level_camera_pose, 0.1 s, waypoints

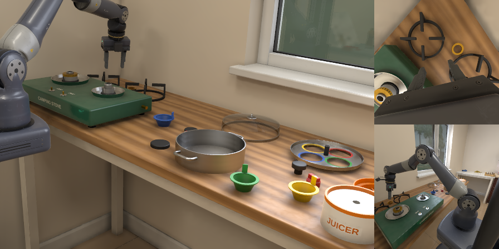R -289 380 1824, -9 98 19, 91 0 41, 58. Base. Camera 1350, 2 33 94, 100 -5 0
R428595706491598519591500541058 B500500500

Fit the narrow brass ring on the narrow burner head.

R443607718487597522587500549058
